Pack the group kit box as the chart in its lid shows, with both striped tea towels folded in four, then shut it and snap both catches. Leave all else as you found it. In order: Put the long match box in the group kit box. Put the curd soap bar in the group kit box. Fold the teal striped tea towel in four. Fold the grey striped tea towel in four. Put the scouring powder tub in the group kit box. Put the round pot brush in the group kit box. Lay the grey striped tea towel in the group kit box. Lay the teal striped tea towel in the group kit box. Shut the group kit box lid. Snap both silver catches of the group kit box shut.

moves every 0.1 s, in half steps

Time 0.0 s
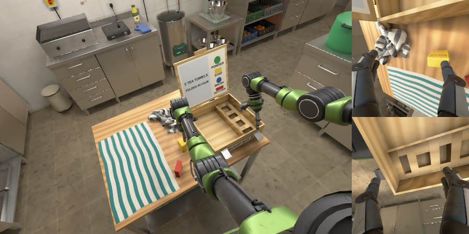C550 R586699409500600500469500595126t500425646i512574647m488574647e611613349 L485696394485588545527548416126t500575645i512426647m488426647e516634301

R502496492t500501500i500499500m500499500 L501498496t500499500i500501500m500501500
R500490500501496502500t500509500i500491500m500491500 L500498492500506500500t500491500i500509500m500509500
R495484509505492505500t500512500i500488500m500488500 L500496485499514502500t500488500i500512500m500512500
R489476524511482513500t500511499i500489499m500489499 L497494472499530502500t500489500i500511500m500511500
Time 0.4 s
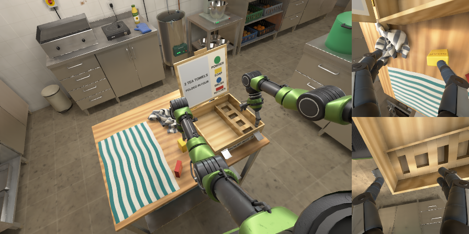C550 R586698410498600501466498594111t500435646i512563647m488563647e611612350 L485696393487588546523548415112t500565646i512436647m488436647e516634300

R483468533517470521500t500510499i500490499m500490499 L493492457497548503500t500489500i500511500m500511500
R479464538522456531500t500511500i500489500m500489500 L492492440495568505500t500489500i500511500m500511500
R478464535529444539500t500512500i500488500m500488500 L489490428492582508500t500489500i500511500m500511500
R480470528532434542500t500512500i500488500m500488500 L489490422489592509500t500489500i500511500m500511500
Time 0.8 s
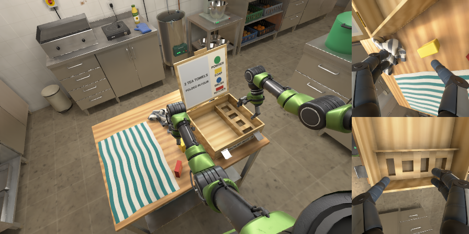C550 R581693417477597511445478581084t500449645i512550647m488550647e614620346 L484695383503589545486545412086t500552646i512449647m488449647e516640293

R487478517534426541500t500512500i500488500m500488500 L491490421485594508500t500489500i500511500m500511500
R495482505535422537500t500512500i500488500m500488500 L491492421481596509500t500489500i500511500m500511500
R502482492535418532500t500504500i500497500m500497500 L493494421478594511500t500489500i500511500m500511500
R512478480537418525500t500512498i500490499m500490499 L492496423480596513500t500489500i500512500m500512500
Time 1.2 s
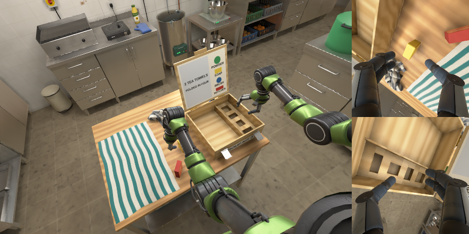C550 R579689419451586512424451542062t500460645i512539647m488539647e619631337 L483694370520594529437534430059t500538646i512463647m488463647e516644287

R521472469538416519500t500503500i500498500m500498500 L493498421480594513500t500497499i500503499m500503499
R531470457540416511500t500511498i500491499m500491499 L491500421484596514500t500488497i500509498m500509498
R541466449540416505500t500498501i500501501m500501501 L491502421487596515500t500497500i500502500m500502500
R551466444542416497500 L492506423491594516500t500489498i500508499m500508499
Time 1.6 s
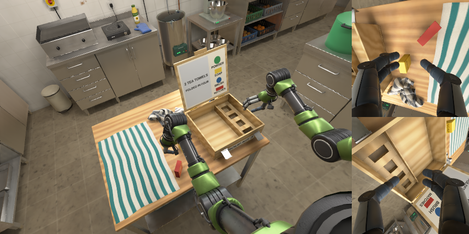C550 R585684412441581505420442489050t500467645i512534647m488534647e626642326 L481694356522597507406523473044t500530645i512470646m488470646e519648279

R559464438542416491500 L494510426496588515500t500501501i500499501m500499501
R569462432542418483500i500501500m500501500 L495516434498576514500t500502501i500500501m500500501
R576460428544420477500 L497520445499564510500
R583456426544422469500 L498520462500546508500
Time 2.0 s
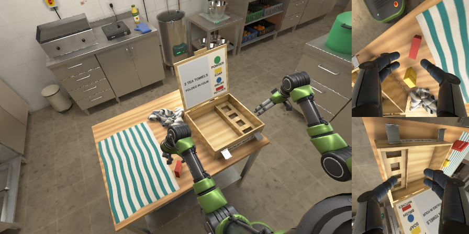C550 R597677400449586499433459438055t500463646i512536647m488536647e631650312 L480697345516599497403516516044t500530646i512470647m488470647e523654267

R589452425543426464500 L499516475500530506500
R595446427543430456500 L500512485501516504500
R600440426543432452500
R599436428541440449500
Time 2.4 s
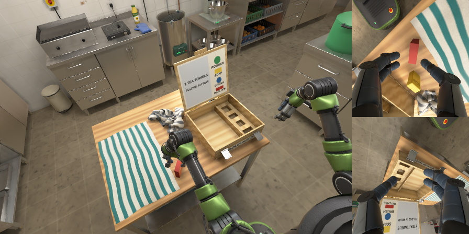C550 R614668388471596506460494409055t500463646i512536647m488536647e636656297 L480699343513599496404513526044t500531646i512470647m488470647e525655263

R591438434536448452500
R575446446528460458500
R554460461521472469500
R534476476512482480500
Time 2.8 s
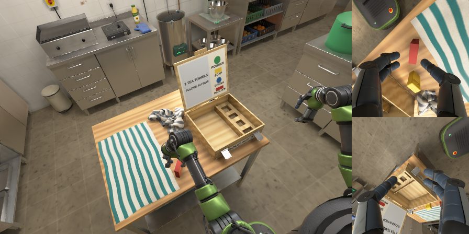C550 R626659380491598519483517403055t500463646i512536647m488536647e639658284 L480699343513599496404513526044t500531646i512470647m488470647e525655263

R516488488
hold
hold
hold
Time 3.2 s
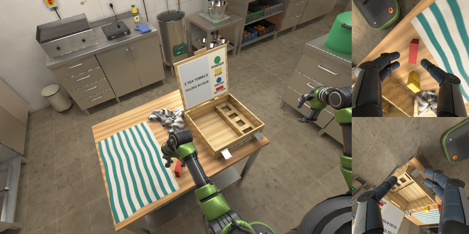C550 R628659379493598520486518403055t500463646i512536647m488536647e639658282 L480699343513599496404513526044t500531646i512470647m488470647e525655263

hold
hold
hold
L501498496
R501498496
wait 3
Lt500499500i500502500m500502500
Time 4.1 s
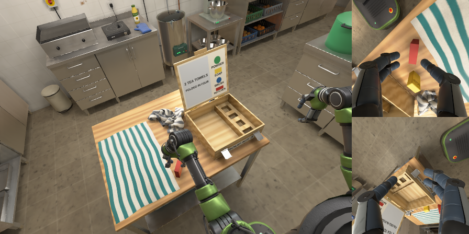C550 R628659379493598519486518403055t500463646i512536647m488536647e639658282 L480699343513599496404513526044t500531646i512470647m488470647e525655263

L501506498t500497499i500503499m500503499
L501514498t500493499i500506499m500506499
L500528500501498498500t500498500i500502500m500502500
L500538500t500495499i500504499m500504499
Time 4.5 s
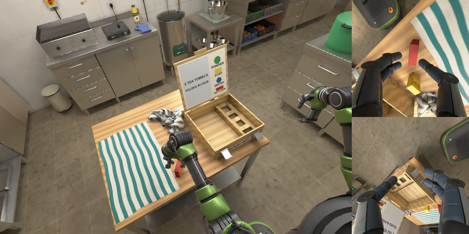C550 R628659379493598519486518403055t500463646i512536647m488536647e639658282 L480702343513599496404514526035t500526645i512474646m488474646e525655262

L499548502500498500500t500502500i500499500m500499500
L500550500
L500546500t500503501
L501538498
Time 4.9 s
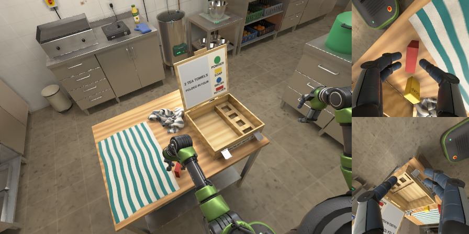C550 R628659379493598519486518403055t500463646i512536647m488536647e639658282 L480711343513599496404514525037t500528645i512474646m488474646e525655262

L501528498
L501518498
L501510498
hold
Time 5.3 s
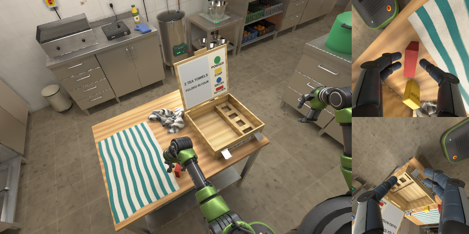C550 R628659379493598519486518403055t500463646i512536647m488536647e639658282 L480714343513599496404514525038t500528646i512474646m488474646e525655262

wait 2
Lt500496500i500503500m500503500
Lt500495500i500504500m500504500
Lt500495500
Lt500495500i500504500m500504500
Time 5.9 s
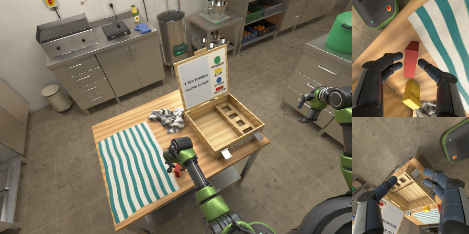C550 R628659379493598519486518403055t500463646i512536647m488536647e639658282 L480714343513599496404514525030t500524646i512477646m488477646e525655262

Lt500495500i500504500m500504500
Lt500495500i500504500m500504500
Lt500495500i500504500m500504500
Lt500500499i500501501m500499501
Lt500496498i500502499m500502499
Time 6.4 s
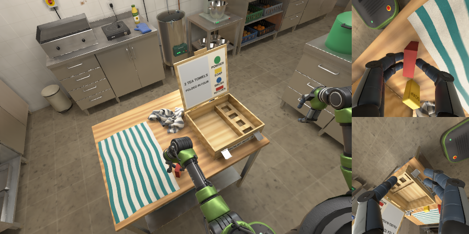C550 R628659379493598519486518403055t500463646i512536647m488536647e639658282 L480714343513599496404514525023t500520646i512480647m488480647e525655262

Lt500492497i500505498m500506498
L501498498t500489496i500508497m500508497
L501492498
L501484498m500508498
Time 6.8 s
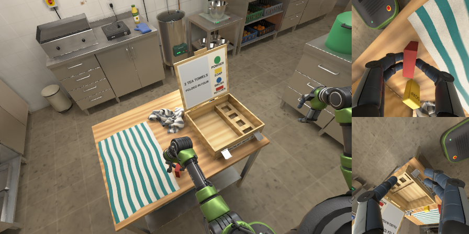C550 R628659379493598519486518403055t500463646i512536647m488536647e639658282 L480714343513599496404514525020t500518645i512481646m488481646e525655262

L501468498
L501450498
L501426498t500491497
L501406498
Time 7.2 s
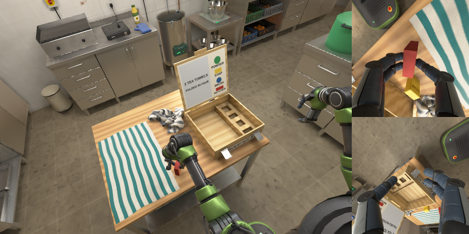C550 R628659379493598519486518403055t500463646i512536647m488536647e639658282 L480704343513599496404514525020t500518645i512481646m488481646e525655262

L504388499
L511380499500502500500
L528384504500508500500
L547396509500516500500
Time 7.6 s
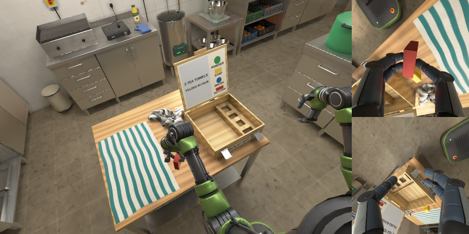C550 R628659379493598519486518403055t500463646i512536647m488536647e639658282 L482685344513599497405513527020t500518645i512481646m488481646e524654265

L577416515499528498500
L597434519499534498500
L612446521499540498500
L621450521498542499500
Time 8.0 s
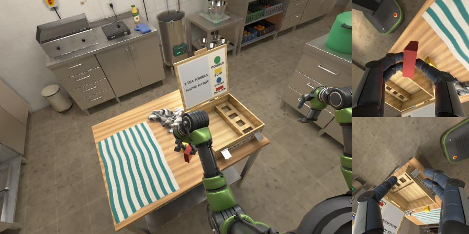C550 R628659379493598519486518403055t500463646i512536647m488536647e639658282 L499673347512599493412514546020t500518645i512481646m488481646e527654268

L625452522498544499500
L625454522499544498500
L624458524501544498500
L625460522501544498500
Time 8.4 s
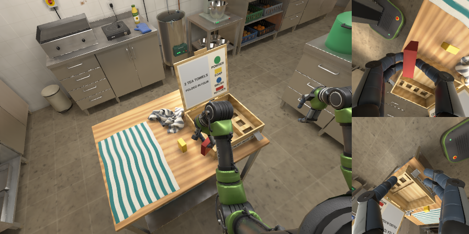C550 R628659379493598519486518403055t500463646i512536647m488536647e639658282 L520666352510599490427514567020t500518645i512481646m488481646e532653271

L626462525501544498500
L627462523499546498500
L627464523499546498500
L625464522498544499500
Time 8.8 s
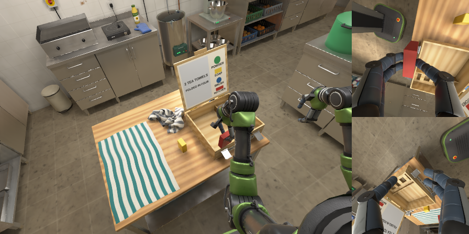C550 R628659379493598519486518403055t500463646i512536647m488536647e639658282 L542660356507599487448515584020t500518645i512481646m488481646e538651277

L614468522500540500500
L601472518501536498500
L575478513501528498500
L552484508501518498500
